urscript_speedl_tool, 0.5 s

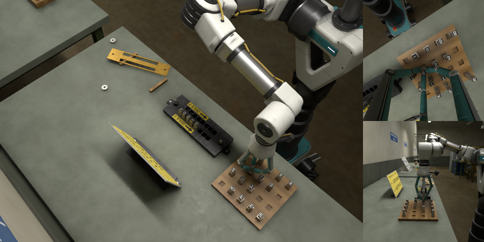R 237 1030 447, 0 100 0, -28 0 -96, 12, tips 0 -14 199, 10 6 199, -10 6 199. Base. Camera 1090, 0 85 52, 100 0 0

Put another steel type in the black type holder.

speedl(in_tool([-0.131, -0.068, -0.097, 0.00, 0.00, 0.00]), a=5)
rq_move(255)
set_thumb([0.000, 0.003, 0.000])
set_index([-0.004, -0.002, -0.003])
set_middle([0.005, -0.003, -0.001])
set_base([0.000, 0.000, 0.000])
